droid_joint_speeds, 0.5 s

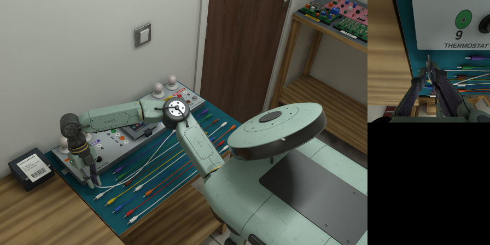R joints 17 112 -95 81 -49 98 65, 661 245 911, -35 0 -94, 0 -100 0, 11. Torso joints 584. Base. Camera -166 676 2112, 48 -52 -70, -70 -71 5

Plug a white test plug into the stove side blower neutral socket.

[-0.02, -0.01, -0.02, -0.05, -0.02, 0.01, -0.02, 0.92, 0.000, 0.000, 0.000, 0.000]
